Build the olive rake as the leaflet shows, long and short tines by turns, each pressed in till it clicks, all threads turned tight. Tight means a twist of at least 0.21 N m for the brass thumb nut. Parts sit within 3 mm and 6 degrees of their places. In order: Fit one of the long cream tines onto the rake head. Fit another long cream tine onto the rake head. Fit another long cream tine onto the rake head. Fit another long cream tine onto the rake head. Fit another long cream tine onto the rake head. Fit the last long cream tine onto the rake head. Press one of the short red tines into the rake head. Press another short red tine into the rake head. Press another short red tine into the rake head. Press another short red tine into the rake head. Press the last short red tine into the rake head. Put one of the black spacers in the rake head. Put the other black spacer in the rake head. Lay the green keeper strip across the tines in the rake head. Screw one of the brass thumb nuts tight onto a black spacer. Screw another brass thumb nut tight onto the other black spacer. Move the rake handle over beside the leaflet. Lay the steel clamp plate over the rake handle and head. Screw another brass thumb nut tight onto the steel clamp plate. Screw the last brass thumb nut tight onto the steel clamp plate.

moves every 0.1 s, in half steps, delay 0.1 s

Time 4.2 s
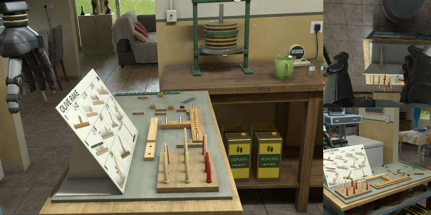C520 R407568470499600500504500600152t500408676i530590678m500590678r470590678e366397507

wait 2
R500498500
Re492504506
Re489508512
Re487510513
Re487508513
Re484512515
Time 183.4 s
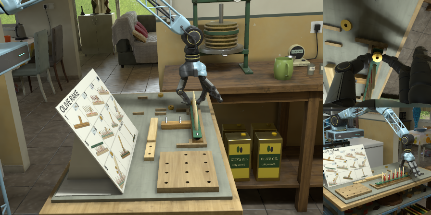C520 R526626605500600500600500494022t500477675i530607671m500521677r470608669e434486596

R502500499500594500500m500490497r500492505
R500500500500592500500t500505499i500498501m500493498r500495503
R500500500500594500500t500502499i500499501m500498499r500501499
R499500498500590500500t500499500i500500501m500501500r500505497
R500500500500536500500
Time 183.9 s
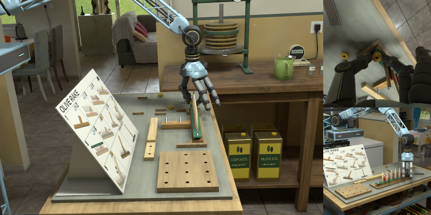C520 R526626604500600500559500419023t500475675i530607671m500522677r470603672e432488606

R502500499500462500500t500499500m500501500
R502500496499418498500t500499500m500501500
R500500497499406498500
R499500498500406500500
R500500500500404500500
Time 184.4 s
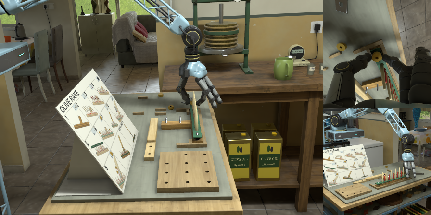C520 R526626604500600500595500470027t500474676i530607671m500524678r470606670e434487599

R500498500500404500500
R498498501500402500500t500499500i500506495m500501500r500507495e506496469
R500498500500402500500t500500501i500516487r500519486
R499500498500404500500t500500501i500517487m500499500
R499500498500404500500t500503499i500510492m500494499r500510493
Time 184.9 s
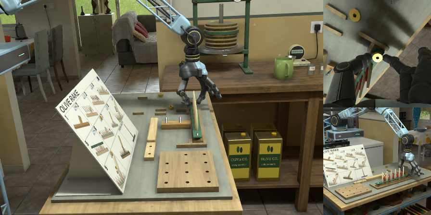C520 R526626605500600500582500558028t500473676i530619662m500525678r470621660e436485589

Rt500506498i500496503m500490497r500495504
R500500500500524500500t500507497m500488496
R498500501500580500500t500506498i500492506m500488496r500492506
R499498498500600500500t500505499i500492506r500492506
R499498498501600502500i500492505m500490497r500492505
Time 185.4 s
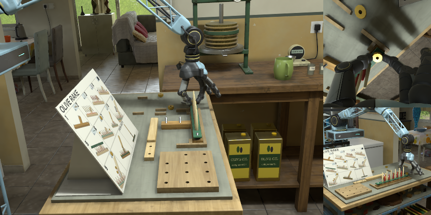C520 R526626605500600500593500538022t500477675i530614665m500522677r470615665e435486591

R500500500501598502500i500492505r500492505
R500500500500598500500i500492505r500492505
R500498500500596500500t500506498i500492505r500492505
R500500500500596500500t500504498i500495503m500493498r500495503
R500500500500594500500t500501500i500502499m500498500r500501499
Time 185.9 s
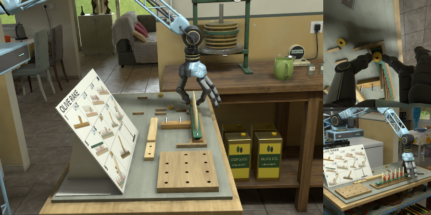C520 R526626604500600500586500449022t500476675i530602673m500521677r470603672e433487601

R500500500500590500500t500499500i500505497m500501500r500505497
R500500500500558500500
Ri500503498m500501500
R502500499500502500500t500499500m500501500
hold
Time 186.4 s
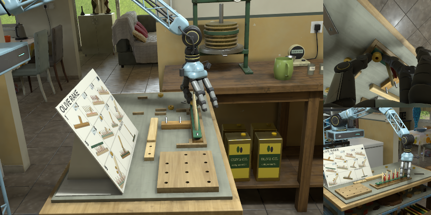C520 R526626604500600500556500417025t500474676i530607670m500523677r470607670e432489606

R499500498500496500500
R499498498499464498500
R500498500499428498500
R500500500500410500500
R499500498500404500500e508494468
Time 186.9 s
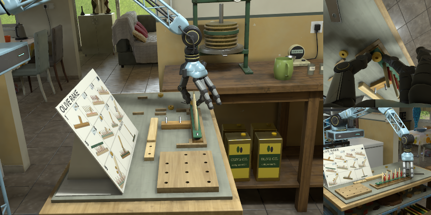C520 R526626605500600500587500450026t500474676i530608670m500523677r470608670e433487601

R500500497500402500500
R500498500500404500500
R500498500500404500500
R500498500499404498500
R500500500499404498500t500502500i500517487m500501500r500517487
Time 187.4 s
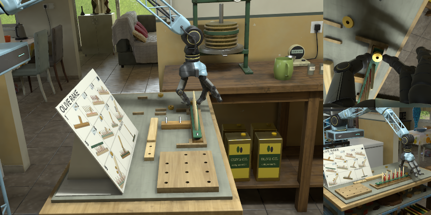C520 R526626604500600500592500538027t500474676i530608670m500524678r470608670e435485591

R497500500498402501500i500516489m500496499r500516488
R498500497498434501500t500505499i500508495m500492498r500508494
R500500500500510500500t500507498i500492506m500488497r500492506
R498500501501572502500t500506498i500492506r500492506
R500500500501596502500t500506498i500492506m500489497r500492506
